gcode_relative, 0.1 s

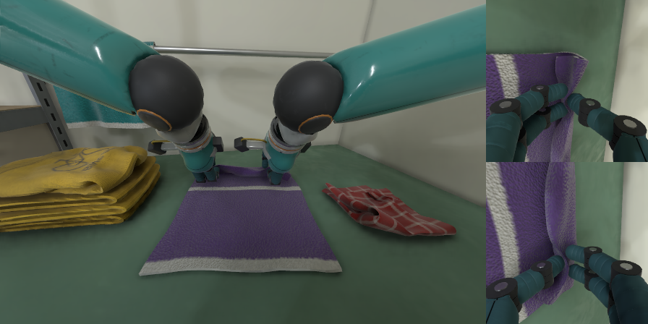R 561 -67 898, 72 1 -70, 70 1 72, 1, tips 0 -11 145, 12 7 146, -12 8 147. L 556 75 902, 72 -1 -70, 70 1 72, 0, tips 0 9 145, 12 -7 145, -12 -6 146. Base. Head 0 24. Camera 201 0 1072, 91 0 -41, 0 -100 0

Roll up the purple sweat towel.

T1 G91 G1 X-2.8 Y0.1 Z-0.2 A0.0 B-0.7 C0.0 S0.0
T2 G91 G1 X-2.5 Y0.0 Z-0.1 A0.0 B-0.7 C0.0 S0.0
